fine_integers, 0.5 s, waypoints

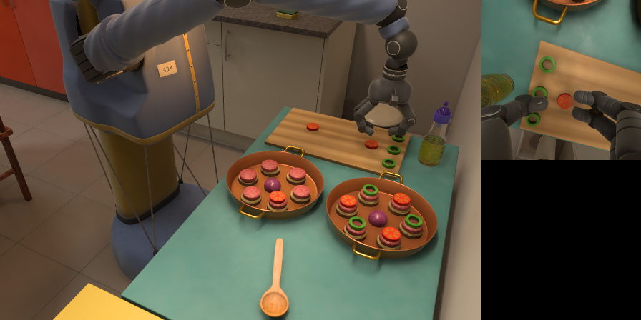R 808 160 79, -1 0 -100, -90 -43 1, 39, tips 0 -32 159, 15 29 160, -15 30 160. Base. Camera 1136 -894 729, -51 63 -59, 78 62 0
80833,16024,7915,26484,-16783,-47,3878,0,-3169,15850,1517,2948,15989,-1517,2968,16011,0,0,0

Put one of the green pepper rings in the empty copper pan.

83345,26046,6473,26537,-16810,27,3828,0,-3168,15879,1517,2958,15980,-1517,2918,15999,-1,-7,-5
